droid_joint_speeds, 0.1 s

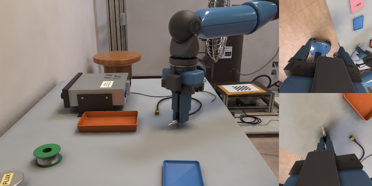R joints 22 19 71 1 -87 -13, 526 -394 25, 5 0 -100, -15 -99 0, 10. L joints -26 52 58 0 -110 26, 635 -59 273, 0 0 -100, 0 -100 0, 94. Torso joints 755. Camera 1099 -97 311, -76 -56 -33, -59 81 -3

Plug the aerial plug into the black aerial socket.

[0.07, -0.02, 0.29, -0.02, -0.26, 0.51, 0.99, 0.00, 0.01, -0.02, 0.00, 0.01, 0.00, 0.00, 0.000]
